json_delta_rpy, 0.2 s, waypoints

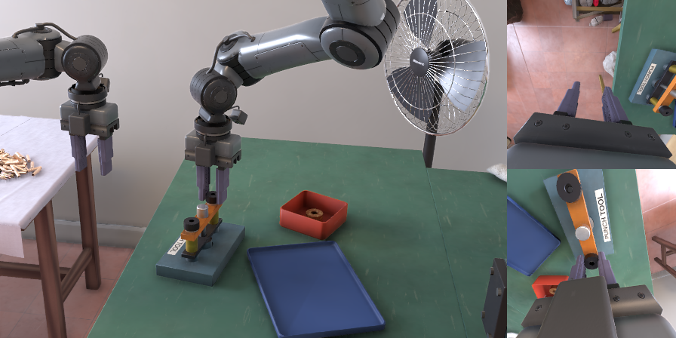R 341 -53 104, 0 0 -100, 7 100 0, 26. L 284 167 154, 0 0 -100, 0 -100 0, 42. Base. Camera -756 -457 702, 87 26 -42, 30 -95 3

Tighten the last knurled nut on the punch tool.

{"right": {"position": {"x": -1.0, "y": 0.7, "z": 0.4}, "rotation": {"roll": 0.0, "pitch": 0.0, "yaw": -51.4}, "grip": 0.17}, "left": {"position": {"x": 0.1, "y": -0.6, "z": -0.4}, "rotation": {"roll": 0.0, "pitch": -0.1, "yaw": 0.4}}, "base": {"forward": -0.3, "left": 0.0, "turn_left": 0.0}}
